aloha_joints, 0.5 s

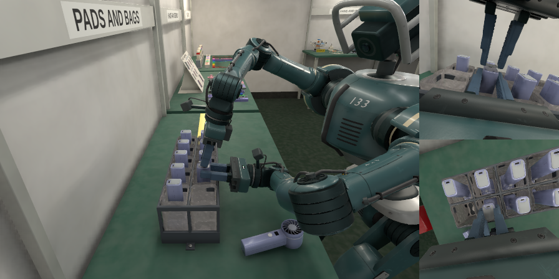R joints 117 0 -109 74 106 -77 75, 518 50 993, 27 -3 -96, -9 -100 0, 22. L joints 86 23 -121 117 -24 -98 115, 520 50 956, 99 -9 14, -9 -100 -1, 29. Torso joints 319. Base. Camera 541 641 1351, -6 -89 -45, -100 7 -2
[1.509, 0.396, -2.104, 2.045, -0.420, -1.708, 2.012, 0.27, 2.038, 0.005, -1.897, 1.296, 1.844, -1.345, 1.316, 0.20, 0.319, 0.000, 0.000, 0.000]

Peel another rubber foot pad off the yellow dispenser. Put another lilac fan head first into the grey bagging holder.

[1.508, 0.397, -2.105, 2.046, -0.417, -1.707, 2.012, 0.18, 2.032, 0.008, -1.898, 1.304, 1.837, -1.340, 1.323, 0.33, 0.319, 0.000, 0.000, 0.000]
